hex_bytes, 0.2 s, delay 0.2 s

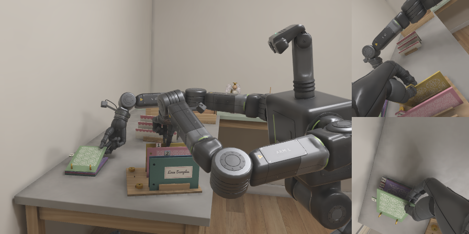R -275 421 1186, -36 35 -86, 5 93 35, 2, tips 15 38 124, 22 55 125, 6 55 125, -10 43 56, -22 42 51. L -17 353 1085, -3 98 19, 17 20 -97, 1, tips 15 -37 124, 24 -53 126, 7 -53 126, -10 -40 66, -21 -40 59. Base. Camera 477, 1 23 97, 100 -4 0

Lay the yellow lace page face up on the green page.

7FE82F7A87457EB803B6F8007EA8048078188008068168058018018268087F58317FD7FF7FC800800800FFF83A6CB71D7D18A779C7F38A37908007FF7ED7FE8007F3800800800
